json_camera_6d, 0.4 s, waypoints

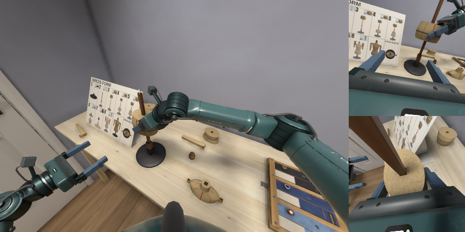R -120 29 492, -61 27 75, 59 -48 65, 85. L -293 132 445, 57 -46 68, 82 34 -46, 110. Base. Camera 526, 0 -80 -60
{"right": {"position": [-0.120, 0.029, 0.492], "rotation": [-0.537, -0.833, -0.132, 0.585, -0.480, 0.653], "gripper": 0.085}, "left": {"position": [-0.293, 0.132, 0.445], "rotation": [0.024, -0.819, -0.573, 0.822, 0.342, -0.455], "gripper": 0.110}, "base": [0.000, 0.000, 0.000]}

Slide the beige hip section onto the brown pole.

{"right": {"position": [-0.122, 0.086, 0.535], "rotation": [-0.544, -0.831, -0.119, 0.585, -0.477, 0.656], "gripper": 0.080}, "left": {"position": [-0.294, 0.132, 0.445], "rotation": [0.023, -0.819, -0.573, 0.822, 0.342, -0.455], "gripper": 0.110}, "base": [0.000, 0.000, -0.001]}
